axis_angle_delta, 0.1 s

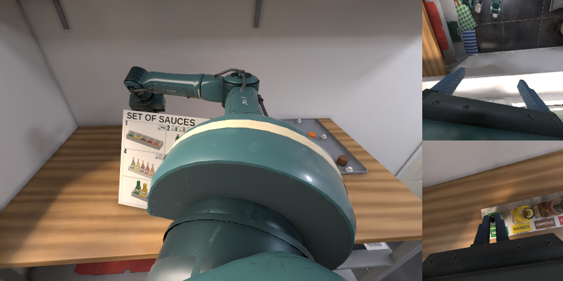R 426 -671 1026, 16 -48 -86, -95 -30 -1, 12. L 459 189 1254, 0 0 -100, 0 100 0, 110. Base. Head -76 36. Camera 51 -85 1398, 20 -78 -59, -97 -25 0

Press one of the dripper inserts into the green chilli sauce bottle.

right position: 0.0 0.0 -0.3; rotation: 0.98 0.19 -0.06 0.1; gripper: 0.8
left position: 0.0 0.0 0.0
base: 0.0 0.0 0.0
